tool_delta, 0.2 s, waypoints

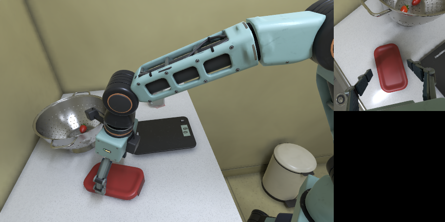R -169 466 350, -28 96 8, 27 0 96, 114. Camera 1431, -2 60 80, 100 4 0

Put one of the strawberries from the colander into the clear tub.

R507500476500500500500
